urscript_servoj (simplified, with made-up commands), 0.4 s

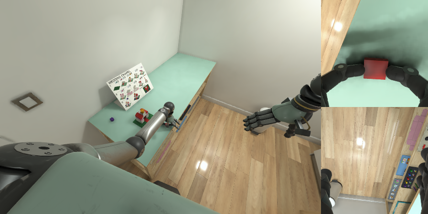R joints -39 134 40 112 -70 27 55, 491 -318 399, 0 0 -100, 0 100 0, 126, tips 0 -75 145, 23 74 147, 0 74 147, -23 74 147. L joints 27 -4 -9 57 -6 -85 -64, 607 138 1, 0 1 -100, -18 98 1, 27, tips 0 24 129, 23 -99 132, 0 -20 130, -23 -101 130. Torso joints 855. Base. Head 20 49. Camera 129 25 799, 62 22 -76, 34 -94 0
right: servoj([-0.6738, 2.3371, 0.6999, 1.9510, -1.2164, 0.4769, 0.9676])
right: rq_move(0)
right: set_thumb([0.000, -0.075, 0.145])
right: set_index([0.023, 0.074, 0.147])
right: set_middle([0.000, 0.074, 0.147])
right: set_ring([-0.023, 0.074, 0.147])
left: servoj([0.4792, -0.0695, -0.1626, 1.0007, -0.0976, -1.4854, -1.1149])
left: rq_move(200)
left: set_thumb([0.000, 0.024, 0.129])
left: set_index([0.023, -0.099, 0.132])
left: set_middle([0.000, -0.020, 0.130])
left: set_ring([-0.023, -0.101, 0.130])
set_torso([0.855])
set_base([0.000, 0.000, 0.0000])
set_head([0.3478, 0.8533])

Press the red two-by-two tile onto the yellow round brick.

left: servoj([0.4680, -0.0704, -0.1587, 1.0613, -0.1033, -1.5354, -1.1121])
left: rq_move(234)
left: set_thumb([0.000, 0.018, 0.127])
left: set_index([0.023, -0.092, 0.138])
left: set_middle([0.000, -0.013, 0.128])
left: set_ring([-0.023, -0.090, 0.139])
set_base([0.000, 0.000, 0.0001])
